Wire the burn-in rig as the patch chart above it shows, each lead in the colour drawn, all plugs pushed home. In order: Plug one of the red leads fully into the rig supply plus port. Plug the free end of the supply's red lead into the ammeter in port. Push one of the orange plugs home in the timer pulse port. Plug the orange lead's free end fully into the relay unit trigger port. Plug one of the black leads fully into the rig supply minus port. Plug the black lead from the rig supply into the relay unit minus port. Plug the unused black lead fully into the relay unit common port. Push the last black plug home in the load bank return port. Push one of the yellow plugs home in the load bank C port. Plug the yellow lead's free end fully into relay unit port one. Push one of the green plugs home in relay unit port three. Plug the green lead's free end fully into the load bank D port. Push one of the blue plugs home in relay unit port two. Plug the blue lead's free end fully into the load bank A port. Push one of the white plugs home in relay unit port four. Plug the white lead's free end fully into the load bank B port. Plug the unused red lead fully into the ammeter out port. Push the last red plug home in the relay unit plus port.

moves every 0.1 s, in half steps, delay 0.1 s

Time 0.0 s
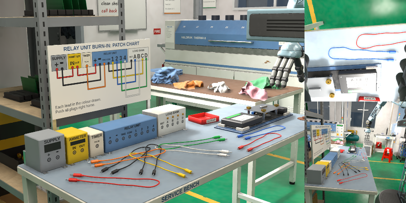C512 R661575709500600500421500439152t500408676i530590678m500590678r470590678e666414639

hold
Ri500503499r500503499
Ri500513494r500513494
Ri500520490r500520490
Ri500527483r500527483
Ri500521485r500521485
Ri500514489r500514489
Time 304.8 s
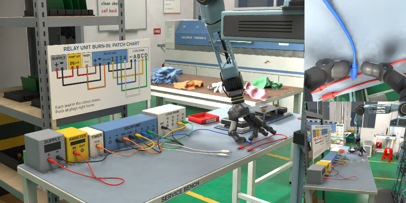C512 R609641688521594475593488534014t500481657i530620661m500518660r470625657e560473665

Rm500495500
Rt500503501m500495500
Rt500499500i500504496m500496498
Rt500504497i500501499m500490493r500497503
Rt500508495i500497502m500484489r500493506
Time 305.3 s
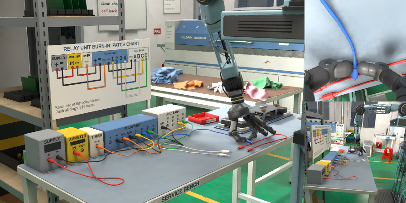C512 R609641688521594475593488534005t500484657i530620661m500513661r470625657e560473665

R503502499t500510495i500494504m500483490r500491508
Rt500511495i500494504m500482490r500492506
R503500499i500497502r500492506
R501492498t500511494i500498501m500482489r500494505
R501484498501500498500i500498501
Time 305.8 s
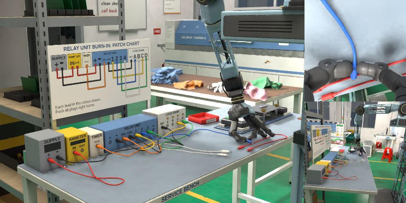C512 R610641689522594475593488534004t500484657i530610669m500512660r470611668e560473665

R500472500503500493500
R500466500504500486500t500509495i500503498m500485491r500498501
R498464499504500486500t500506496i500504497m500490494r500495503
R500468500503500488500t500507496m500488493r500495503
R502478501t500506496m500490494r500495503
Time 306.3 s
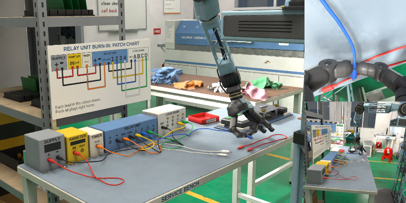C512 R610634688528593477592480533004t500484657i530603673m500512660r470607671e552470661

R502488501t500505497m500492495
hold
hold
R498498499
R499482497
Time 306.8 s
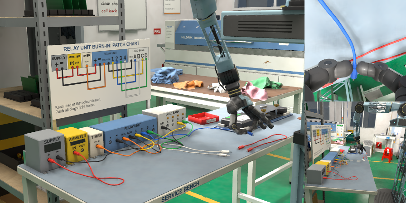C512 R610631688531593478592478533005t500484657i530601674m500512660r470602674e549468659

R497464497500506500500
R484436497500528500500
R464420502500552500500
R443430510500564500500t500506497i500507496m500491495
R430454515500570500500t500507496m500489494
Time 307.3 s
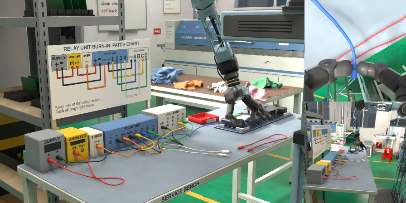C512 R605618688525593472597477510005t500484657i530601674m500512660r470602674e547459657

R425476517500570500500t500508495m500488493e498496499
R426486520500572500500t500509495m500486492e507500505
R428494519499572502500t500510494m500484491
R433498519499570502500t500511493m500482489
R433500519499570502500
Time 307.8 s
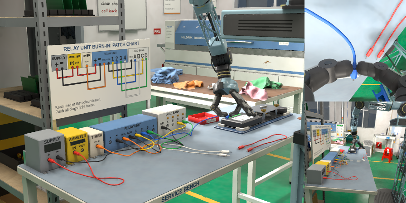C512 R586613692505593464585477452004t500484658i530607671m500512661r470602674e546457656

R434502517500570500500t500513493m500481489
R435504518502572501500
R435504518502572501500
R435504518502572501500
R435504518500570500500
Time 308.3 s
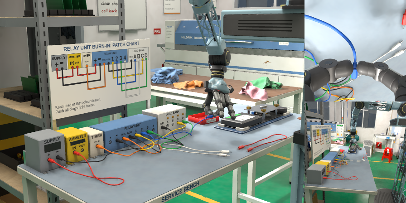C512 R569613697484593468542477412004t500485658i530607671m500512661r470602674e547457657

R435506518500570500500
R433506519502570501500
R430510520502570501500
R428512521502570501500
R425518522500570500500
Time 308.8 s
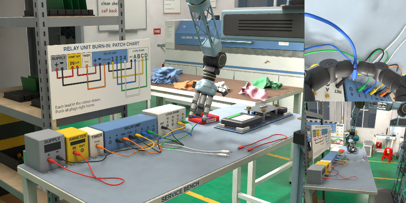C512 R552615702469594483483477404004t500485658i530607671m500512661r470602674e545455655

R422526523502570501500
R424540523502566501500
R433550523502558501500
R454552519500540500500
R475548513502522501500
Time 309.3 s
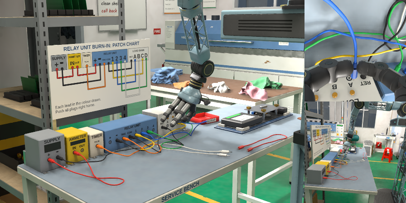C512 R534624709465594502435477428004t500485658i530607671m500512662r470602674e540459652

R491534505
R497520503
Rt500511494r500499500
Rt500507496i500500499m500486492
Rt500506497m500488494r500498501
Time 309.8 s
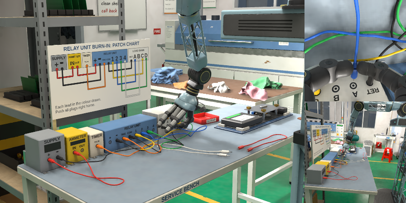C512 R532630710465593504431477431004t500485658i530607671m500512661r470601674e539465652

Rr500497501
Ri500504497
hold
Rr500497501
R498500504
R492498509
R488496512
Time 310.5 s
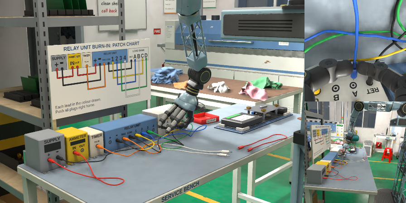C512 R531630710465593504431477431004t500484659i530601674m500512662r470596676e539465652

R485496513
R488500512
R487504510
R490504509
R492502508
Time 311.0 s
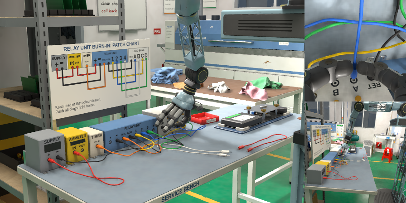C512 R528630713465593504431477431004t500484659i530601674m500512662r470595676e539467652

R494498508
R492498509
Rt500508495m500487492
R493500506500500500500t500509495m500485491
Rt500510494m500483490
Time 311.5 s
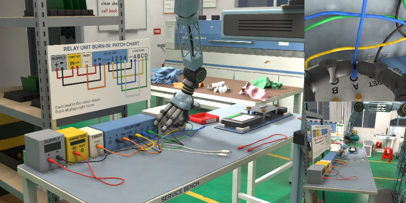C512 R527630715465594504431477431004t500484659i530601674m500512662r470595676e538468652

Rt500512493m500481488
Rt500513492m500480486
Rt500510494i500505497m500484490
R499498502t500503498i500502499m500494497
R500498500500500500500t500499500i500501500m500501500
R500500500500494500500i500499500
